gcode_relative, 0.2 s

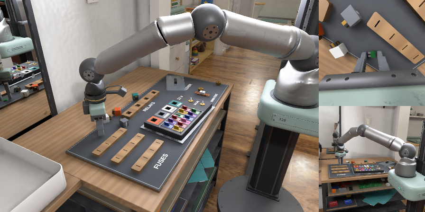R 424 -581 28, -2 -2 -100, 74 68 -3, 27. Base. Camera 948 -71 521, -77 -41 -49, -47 88 0

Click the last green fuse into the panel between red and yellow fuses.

G91 G1 X1.2 Y0.4 Z8.6 A-2.0 B3.3 C5.7 S26.5
